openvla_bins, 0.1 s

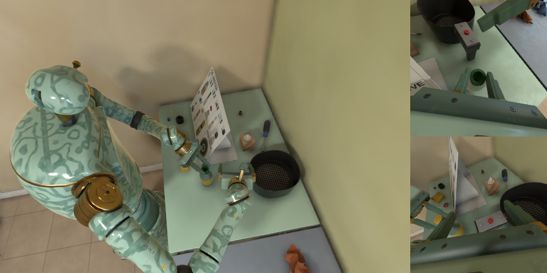R 123 125 971, 7 -40 92, 100 0 -7, 110. L -1 139 1046, 68 67 32, -50 73 -47, 35. Base. Camera 1071, -8 -57 -82

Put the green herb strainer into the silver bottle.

128 128 128 128 128 128 255 128 130 130 128 128 128 68 128 128 128
